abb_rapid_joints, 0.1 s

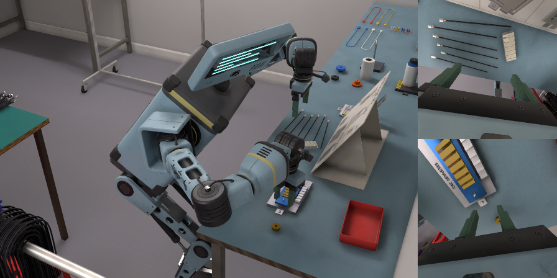R joints 132 52 -84 120 98 -97 2, 454 -224 71, -1 0 -100, 92 -40 -1, 42. L joints 140 60 -79 129 -70 103 -115, 397 254 135, 1 0 -100, -12 -99 0, 110. Torso joints 255. Base. Camera 673 -1390 1091, -31 77 -56, 93 36 -2
T_ROB_R: MoveAbsJ [131.9,52.2,-84.2,119.9,98.5,-97.2,1.7], vmax, fine, tool0;
T_ROB_R: g_MoveTo 42.5;
T_ROB_L: MoveAbsJ [140.2,60.1,-79.1,128.6,-70.5,103.1,-115.3], vmax, fine, tool0;
T_ROB_L: g_MoveTo 110.0;
Set_torso [254.8];
Set_base [0.0,0.0,0.0];

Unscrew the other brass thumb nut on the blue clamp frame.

T_ROB_R: MoveAbsJ [132.7,47.3,-85.5,118.7,98.7,-95.9,29.4], vmax, fine, tool0;
T_ROB_L: MoveAbsJ [140.0,60.1,-79.2,128.6,-70.7,102.9,-115.4], vmax, fine, tool0;
Set_torso [256.1];
Set_base [-0.1,0.1,0.0];
